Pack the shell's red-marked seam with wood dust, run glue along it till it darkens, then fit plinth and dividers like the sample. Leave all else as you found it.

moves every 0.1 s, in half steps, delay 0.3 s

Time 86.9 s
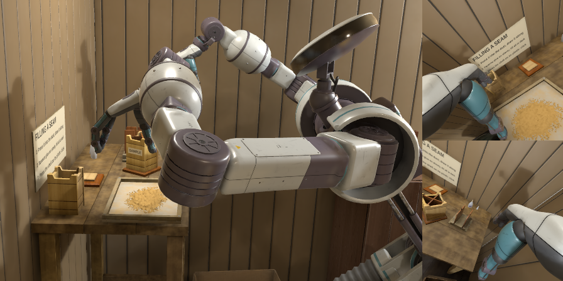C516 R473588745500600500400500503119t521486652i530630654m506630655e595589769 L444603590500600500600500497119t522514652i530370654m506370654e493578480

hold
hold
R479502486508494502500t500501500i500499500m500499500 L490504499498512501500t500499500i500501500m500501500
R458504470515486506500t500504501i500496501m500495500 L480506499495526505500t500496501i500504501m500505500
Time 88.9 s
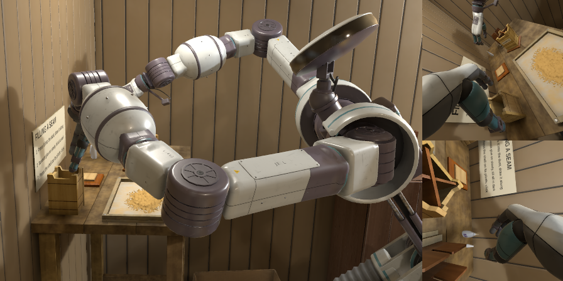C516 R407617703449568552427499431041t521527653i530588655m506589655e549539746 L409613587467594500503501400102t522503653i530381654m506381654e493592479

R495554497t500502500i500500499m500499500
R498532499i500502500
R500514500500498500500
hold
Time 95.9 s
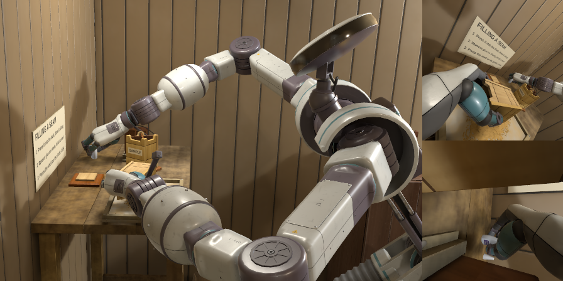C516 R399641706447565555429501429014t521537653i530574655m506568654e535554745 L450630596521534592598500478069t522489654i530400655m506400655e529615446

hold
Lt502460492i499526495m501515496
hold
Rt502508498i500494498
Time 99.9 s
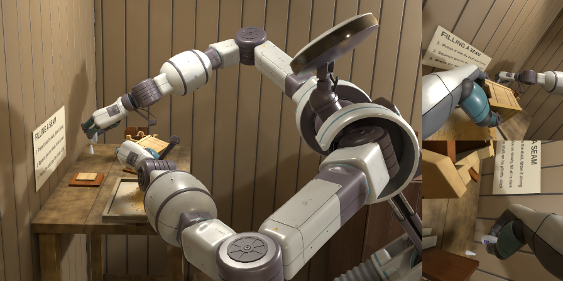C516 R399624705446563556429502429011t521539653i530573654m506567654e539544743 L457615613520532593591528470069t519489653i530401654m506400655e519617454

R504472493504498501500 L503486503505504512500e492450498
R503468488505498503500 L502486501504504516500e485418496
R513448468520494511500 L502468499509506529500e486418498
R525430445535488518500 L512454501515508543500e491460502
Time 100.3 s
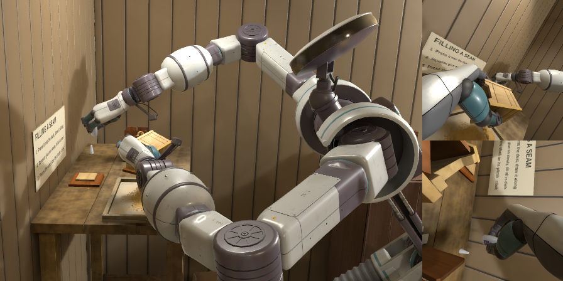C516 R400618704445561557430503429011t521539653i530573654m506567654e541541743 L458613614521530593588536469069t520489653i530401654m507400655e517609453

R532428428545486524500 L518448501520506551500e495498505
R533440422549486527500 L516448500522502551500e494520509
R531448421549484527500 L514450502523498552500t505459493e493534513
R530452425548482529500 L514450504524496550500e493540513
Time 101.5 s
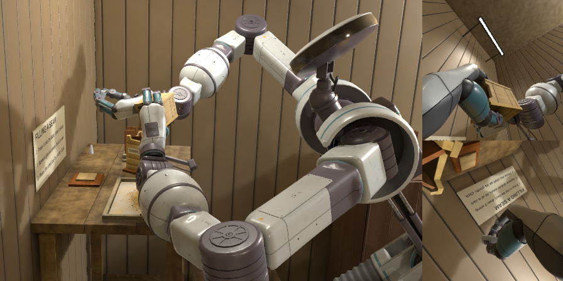C516 R416580661418463544444531423011t521539653i530573654m506567654e536534736 L464580615489492599511599509069t521489653i530401655m507400655e512618461

R524468432532472544500 L516452508533466532500
R522470431530472543500e479530503 L514454508532466529500
R522472433530470543500e481536507 L513462507525474521500
R522472433528470543500e480526499 L507476506519482515500
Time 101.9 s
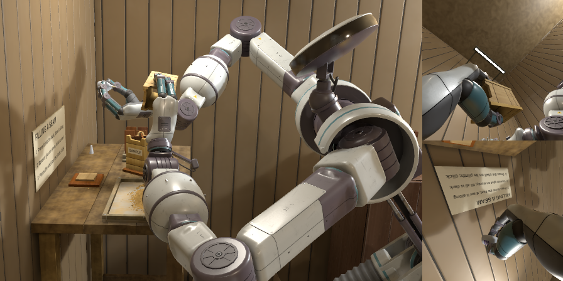C516 R423571645429432516449533420011t521539653i530573654m506567654e531536734 L467568616472465589481593530069t521489653i530401655m507400655e508631471

R520472431526468544500e474512487 L503488503
R519474428524464544500e473526493 L501496498503498503500
R517474428524462542500e472528490 L501500498
R517478436522464541500e470528488
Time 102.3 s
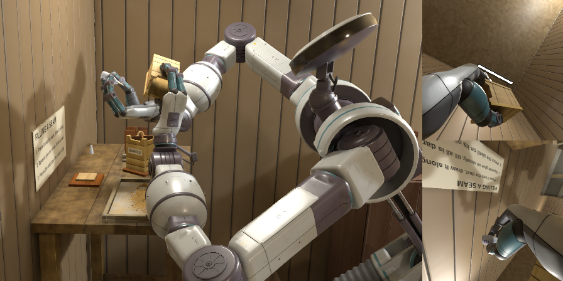C516 R430562626458411485459534416011t521539653i530573654m506567654e527542733 L469561617465449579465585539069t521489653i530401655m507400655e505638479

R527482445519468536500e474514483
R534490457515474529500e484512492
R533496476510486517500e497518505
R524506496e506524516
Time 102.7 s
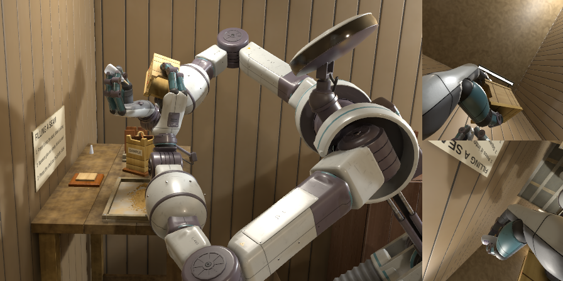C516 R437557612490407465471536411011t521539653i530573654m506567654e521547730 L468562617465449579465585539069t521489653i530401655m507400655e505638479

hold
R501502504500500500500
hold
hold
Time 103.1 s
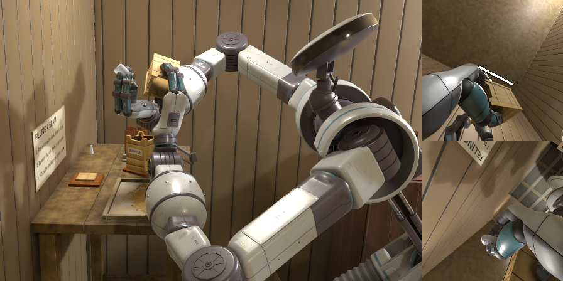C516 R442558610496407463472537411011t521539653i530573654m506567654e521550732 L469562617465449579464585539069t521489653i530401655m507400655e505638479

hold
R504504499t503513496i500491497
R509508496t503517495i500489496m501496498
R511510497t503518495i499488496m501495498
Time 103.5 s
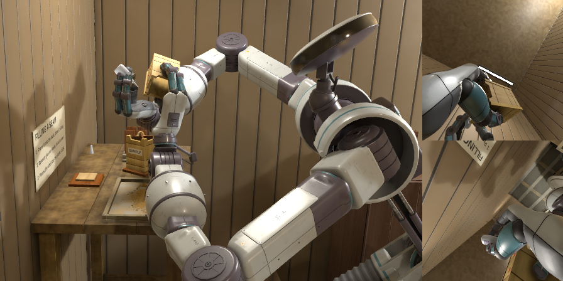C516 R442558610496407463472537411011t521539653i530573654m506567654e521550732 L469562617465449579464585539069t521489653i530401655m507400655e505638479

R513510497t503518495
R512508501
R512504503i500487496
R510502501
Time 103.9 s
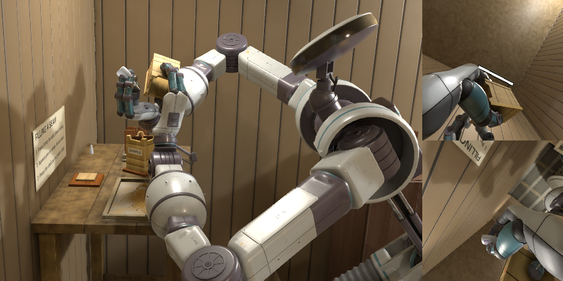C516 R444560610496407463472537411010t521539653i529573654m506567654e521551732 L469562617465449579465585539069t521489653i530401655m507400655e505638479

R508502500
R506504500
R506504502
R503506505
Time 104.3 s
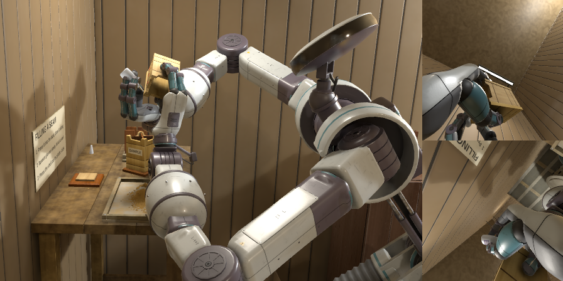C516 R446560610496407463472537411010t521539653i530573655m506567654e522551733 L469562617465449579464585539069t521489653i530401655m507400655e505638479

R500510506
R498508508
R497502510
R499498512
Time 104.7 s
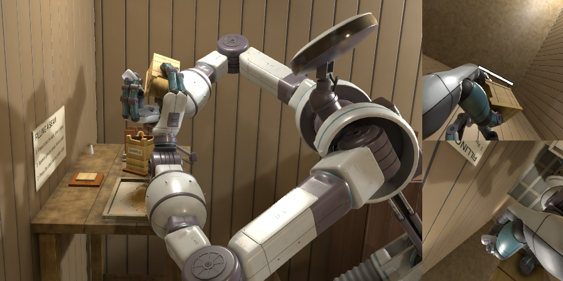C516 R447562611496407463472537411010t521540653i530573655m506567654e522552734 L469562617465449579465585539069t523489653i530401655m507401655e505638479

R501496513
R501496511
R499496510m500493496
R499496510
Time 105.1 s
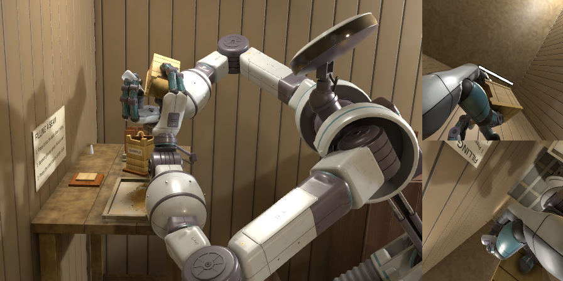C516 R447562613496407463472537411010t521540653i530573655m506568655e524552735 L469562617465449579465585539069t523489653i529401654m507401655e505638480

R499496510
L500498500
hold
hold
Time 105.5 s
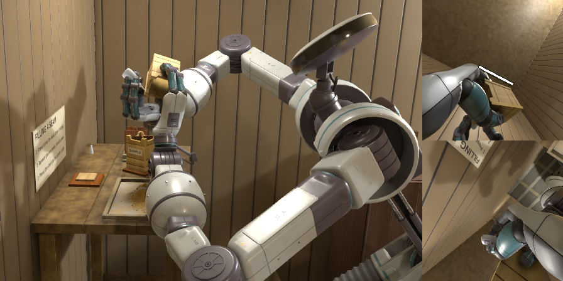C516 R447561615496407463472537411010t521540653i530573655m506568654e525552736 L469562617465449579465585539069t524490653i529401654m507401655e505638480

Lt500458493m500514497
R502500501
R503498505
R502498509
R502498509
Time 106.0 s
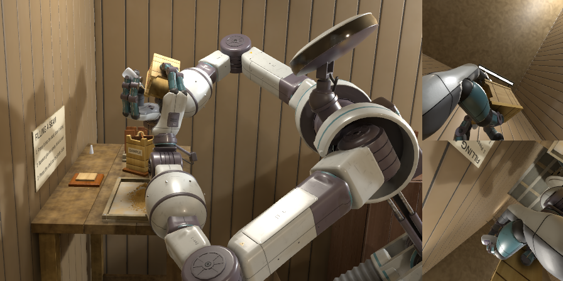C516 R447561615496407463472537411010t521540653i530573655m506568654e525552736 L469562617465449579465585539069t523490653i529401654m506401655e505638480

R502498509 Lt499458493
R500498508
R499498510t505516495m501492496
R499498510
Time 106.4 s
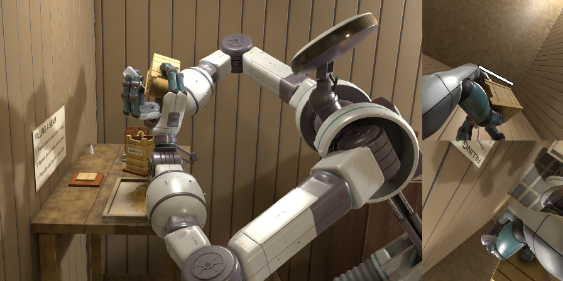C516 R447560617496407463472537411010t520540653i530573655m506569654e526552737 L469562617465449579465585539069t523490653i529401654m506401655e505638480

R502498509
R502498509 Lt498458493
R502496509
R499496510
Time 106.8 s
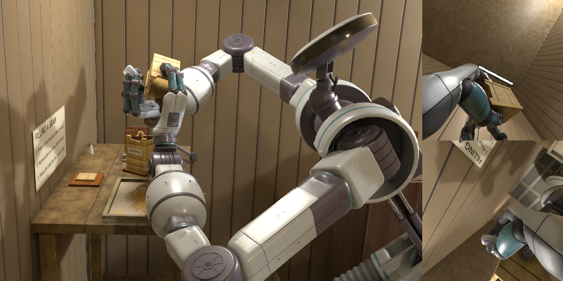C516 R447559619496407463472537411010t521540652i530573655m506569655e528552738 L469562617465449579465585539069t523490653i529401654m506401655e505638480

R499498510
R501498511
R502496509
R502496509
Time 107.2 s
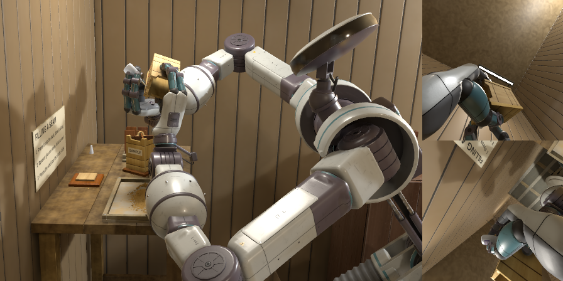C516 R447558621496407463472537411010t521540652i530573655m506569655e529551739 L469562617465449579465585539069t522490653i529401654m506401655e505638480

R501496511
R501496511
R500496508 Lt498458492
R500498508
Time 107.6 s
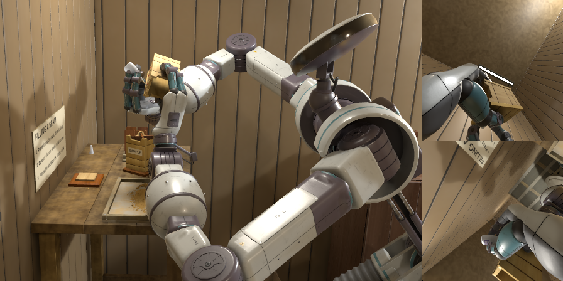C516 R447557622496407463472537411010t521540652i530573655m506569655e531551740 L469562617465449579465585539069t522490653i529401654m506401655e505638480

R502498509
R502498509t506516496m500491495
R502496509
R501496511
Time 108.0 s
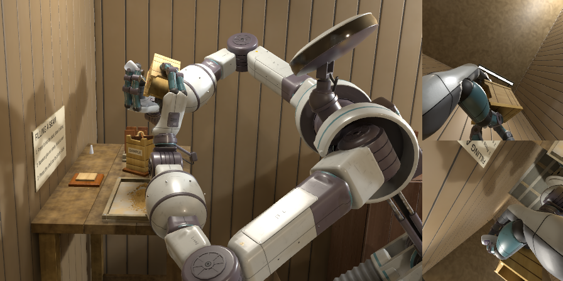C516 R447556625496407463472537411010t521540652i530573655m506569655e532551741 L469562617466449579465585539069t522490653i529401654m506401655e505638480

R501498511
R500498508
R500498508
R500498508
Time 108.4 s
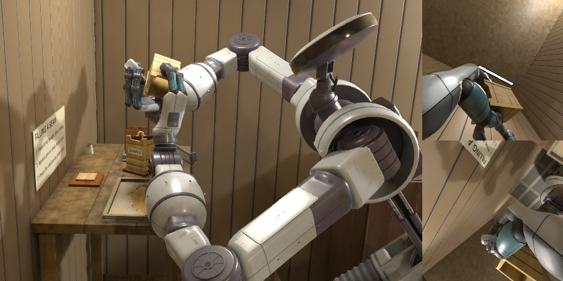C516 R447556626496407463472537411010t522541653i530574655m505568654e533551742 L469562617466449579465585539069t522490653i529401654m506401655e505638480

R502498509
R502498507
R500498506
R500498506
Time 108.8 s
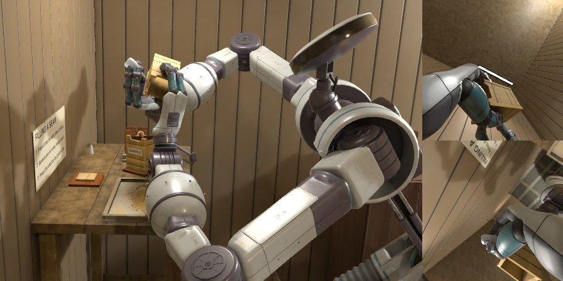C516 R447555628496407463472537411010t522541653i530574655m505568654e535551743 L469562617466450579465585539069t521490653i529401654m506401655e505638480

R500500506
R500500506
R500498508
R502498509
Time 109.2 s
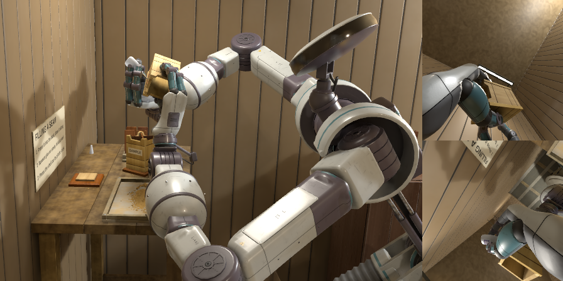C516 R447554629496407463472537411010t522541653i530574655m505568654e536551744 L469562617466450579465585539069t521490653i529401654m506401655e505638479

R502498509
R500498506
R500496506t504515496i499486495
R500496508
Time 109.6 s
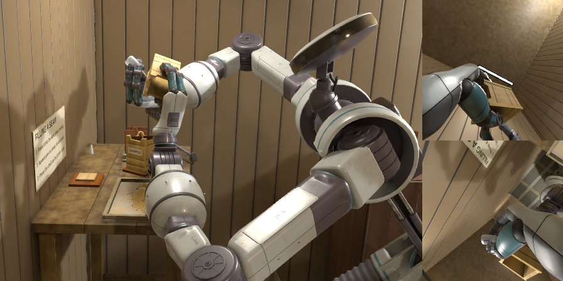C516 R447554631496407463472537411010t522541653i530574655m505568654e537551744 L469562617466450579465585539069t521490653i529401654m506401655e505638479

R500498508
R500498508
R500498508
R502498509
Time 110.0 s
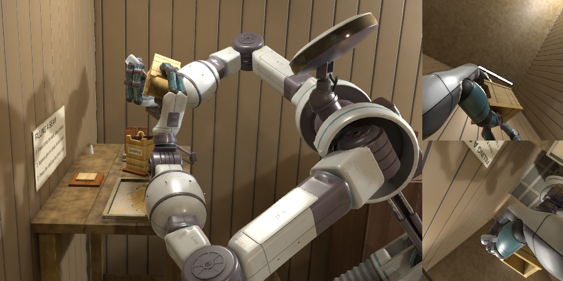C516 R447553632496407463472537411010t522540653i530573655m505568654e538550745 L469562617466450579465585539069t521490653i529401654m506401655e505638479

R500496506
R490492499
R477486494
R470484490t502516495
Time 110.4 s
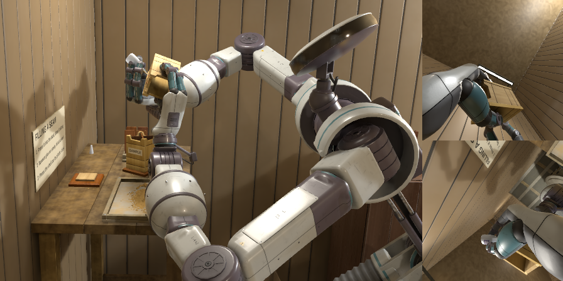C516 R447552633496407463472537411010t522540653i530573655m505568654e539550746 L469562617466450579465585539069t521490653i529401654m506401655e505638479

R469486492
R479490494
hold
R499500502500500500500m501496498
